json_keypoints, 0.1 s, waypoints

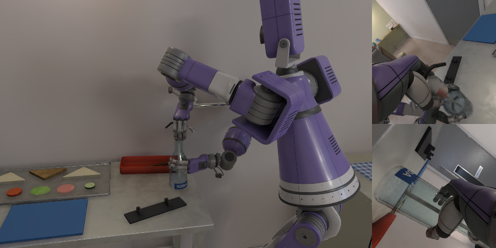R 442 122 893, 98 20 -2, -20 98 3, 64, tips 8 9 123, 18 88 125, 2 88 125, -14 84 122. L 427 121 1028, 0 0 -100, 47 -88 0, 38, tips 17 -20 124, 20 -75 126, 3 -72 125, -13 -67 122. Base. Camera -361 1037 1522, 60 -72 -35, -77 -64 2
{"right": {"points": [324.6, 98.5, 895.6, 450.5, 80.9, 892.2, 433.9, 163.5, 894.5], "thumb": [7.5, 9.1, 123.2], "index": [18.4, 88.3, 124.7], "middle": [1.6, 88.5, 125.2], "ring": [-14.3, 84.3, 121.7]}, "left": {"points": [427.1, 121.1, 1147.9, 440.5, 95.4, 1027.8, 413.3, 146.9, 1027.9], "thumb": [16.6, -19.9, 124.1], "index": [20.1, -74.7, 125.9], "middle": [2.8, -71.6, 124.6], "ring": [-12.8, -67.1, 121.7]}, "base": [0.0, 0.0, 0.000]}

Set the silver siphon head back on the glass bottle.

{"right": {"points": [322.6, 98.4, 883.0, 447.0, 86.6, 878.2, 433.6, 155.7, 878.3], "thumb": [17.9, 56.3, 110.9], "index": [19.8, 61.3, 122.6], "middle": [4.1, 74.2, 123.2], "ring": [-12.4, 77.1, 121.4]}, "left": {"points": [428.3, 122.1, 1146.4, 438.5, 101.6, 1026.4, 417.1, 142.3, 1026.4], "thumb": [17.1, -19.3, 124.1], "index": [20.2, -74.8, 125.9]}, "base": [0.5, -0.5, 0.001]}
